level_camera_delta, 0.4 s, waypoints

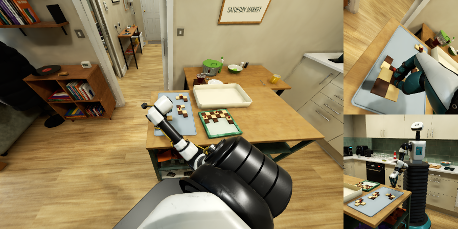R -50 558 504, -1 100 0, 2 0 100, 4, tips 16 36 125, 25 54 126, 7 56 125, -10 43 56, -22 42 51. Base. Head -44 47. Camera 668, 0 73 68, 100 0 0

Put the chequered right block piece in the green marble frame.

R498500500500501499496t501509497i498496499m499495499r500501500l501499501 B493490462 E503499
